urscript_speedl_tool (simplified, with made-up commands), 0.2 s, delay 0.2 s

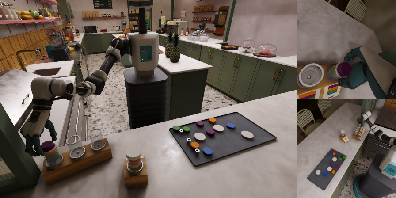R -397 419 412, 0 100 0, -13 0 -99, 58, tips 15 11 124, 23 82 125, 6 85 125, -10 42 60, -22 40 54. Base. Camera 580, -1 48 88, 100 2 0

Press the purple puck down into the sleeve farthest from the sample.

speedl(in_tool([0.001, 0.008, -0.065, -0.01, -0.01, -0.20]), a=5)
rq_move(110)
set_thumb([0.001, 0.005, 0.000])
set_index([0.000, 0.000, 0.000])
set_middle([0.000, -0.009, -0.001])
set_ring([0.000, 0.000, 0.000])
set_little([0.003, -0.005, 0.005])
set_base([0.000, 0.000, 0.00])
